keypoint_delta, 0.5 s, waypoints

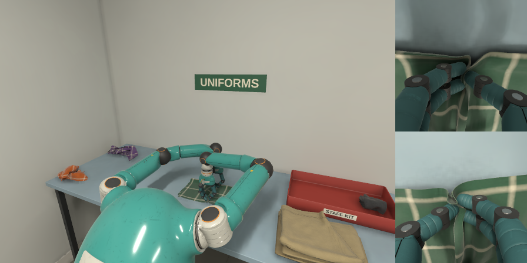R 34 718 1009, 1 100 1, -90 0 43, 0, tips 0 -11 145, 12 3 146, -12 7 146. L 91 718 1129, 1 100 0, 91 -1 -42, 0, tips 0 13 145, 12 -2 146, -12 -2 146. Base. Camera 735, -1 32 95, 100 3 0

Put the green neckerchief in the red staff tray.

R499437499500500500500500499t500512495i500491496m500492497 L500439502498500499498500499t500487494i500510496m500508496 B500500500
